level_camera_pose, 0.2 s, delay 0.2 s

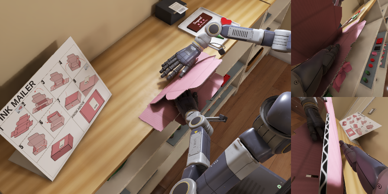R 169 1016 923, -21 97 -15, -79 -26 -55, 28, tips 57 104 73, 27 141 100, 4 153 102, -18 145 97, -39 122 87. L 184 1063 764, -7 93 36, 17 37 -91, 30, tips 55 -104 74, 27 -143 97, 4 -154 101, -18 -144 98, -40 -123 85. Base. Camera 1816, 1 79 62, 100 -1 0
R542754481479597485421474445028t500500500i500500500m500500500r500500500l500500500 L546766441493593536517537409030t500500500i500500500m500500500r500500500l500500500 B500500500

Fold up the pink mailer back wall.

R544762480477596484422473444030t502498502i500502497m500499501r500500501l499502497 L546768440494595532518533407015t499500500i499503503m501508508r500506506l500501501
